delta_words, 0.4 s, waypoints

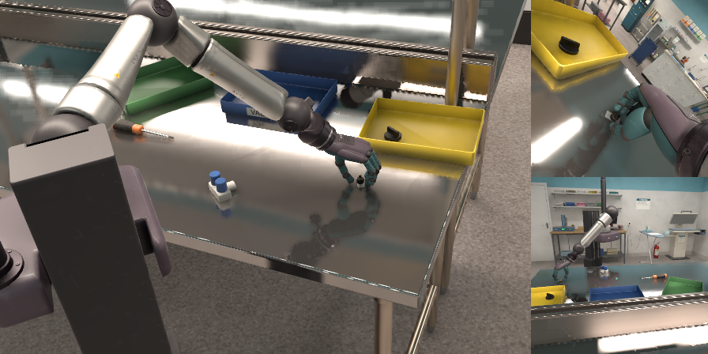R 132 907 1188, 14 99 -1, 99 -14 -2, 24, tips 15 26 124, 21 65 125, 4 65 125, -13 64 122, -27 71 110. Camera 1848, -6 60 80, 100 10 0

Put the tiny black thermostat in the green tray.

R down 4 tipaway 0 close 13t500506500i500492500m500492500r500490500l500491500
